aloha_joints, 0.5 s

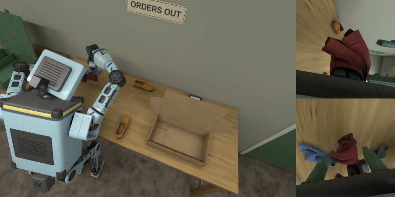R joints 149 24 -96 81 120 -91 136, 543 -84 236, -4 17 -99, -98 -20 0, 76. L joints 131 32 -109 109 -56 -7 -125, 539 -72 166, 30 -94 -17, -1 -19 98, 4. Torso joints 319. Base. Camera -269 -641 1071, 60 6 -79, 19 -98 6
[2.284, 0.554, -1.895, 1.902, -0.977, -0.117, -2.184, 0.03, 2.595, 0.417, -1.681, 1.415, 2.087, -1.586, 2.380, 0.69, 0.319, 0.000, 0.000, 0.000]

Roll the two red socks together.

[2.282, 0.553, -1.895, 1.904, -0.959, -0.122, -2.168, 0.00, 2.594, 0.418, -1.690, 1.421, 2.099, -1.589, 2.273, 0.69, 0.319, 0.000, 0.000, 0.000]
